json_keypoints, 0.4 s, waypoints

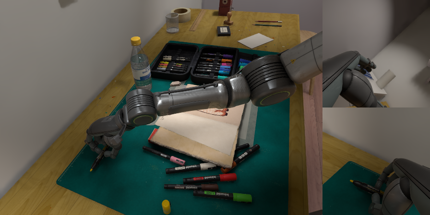R 821 -465 24, 23 10 -97, 79 -59 12, 3, tips 21 39 128, 22 68 130, 8 53 75, -12 51 67, -26 49 61. L 648 354 251, 68 -73 0, -72 -67 -20, 114, tips 18 13 147, 25 -124 148, 5 -124 149, -15 -125 145, -33 -123 122. Camera 673 -24 589, -9 -72 -68, -97 21 -9
{"right": {"points": [793.6, -477.8, 139.9, 811.8, -458.3, 22.3, 830.4, -472.1, 25.2], "thumb": [20.6, 39.5, 127.6], "index": [22.4, 68.2, 129.7], "middle": [7.6, 53.1, 74.5], "ring": [-11.9, 51.0, 66.6], "little": [-26.1, 49.4, 60.7]}, "left": {"points": [566.6, 441.6, 251.0, 600.2, 308.9, 237.8, 696.5, 398.6, 264.3], "thumb": [17.9, 12.6, 147.0], "index": [25.1, -124.1, 148.4], "middle": [4.7, -124.5, 149.1], "ring": [-14.9, -125.3, 144.7], "little": [-33.4, -123.0, 122.4]}}

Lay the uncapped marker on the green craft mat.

{"right": {"points": [807.3, -478.0, 115.7, 815.6, -457.4, -2.6, 831.5, -469.5, -1.9], "thumb": [21.0, 44.9, 125.1], "index": [23.2, 62.5, 127.1], "middle": [7.5, 53.1, 74.4], "ring": [-12.0, 51.2, 66.3], "little": [-25.7, 49.5, 60.9]}, "left": {"points": [566.6, 440.9, 251.8, 600.2, 308.2, 238.7, 696.5, 397.8, 265.3]}}
